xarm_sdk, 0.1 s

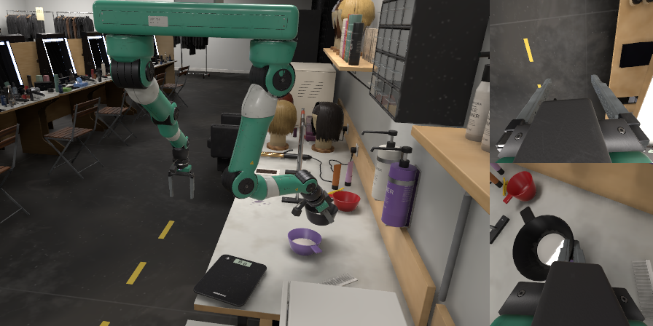R 203 -420 126, 49 -43 -76, -83 -49 -27, 7. L 421 199 60, 0 0 -100, 0 -100 0, 80. Base. Camera -1055 -274 782, 93 12 -35, 14 -99 3
right.set_servo_cartesian([203.0, -420.3, 126.0, -160.5, -36.5, -71.6])
right.set_gripper_position(69)
left.set_servo_cartesian([421.1, 198.7, 59.9, -180.0, 0.0, 0.0])
left.set_gripper_position(850)
base.move(0.0, 0.0, 0.0)

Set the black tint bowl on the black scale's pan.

right.set_servo_cartesian([202.1, -419.4, 125.8, -160.4, -36.5, -71.6])
right.set_gripper_position(4)
left.set_servo_cartesian([419.9, 199.9, 59.4, -180.0, 0.0, 0.0])
base.move(-28.4, 22.5, 0.0)
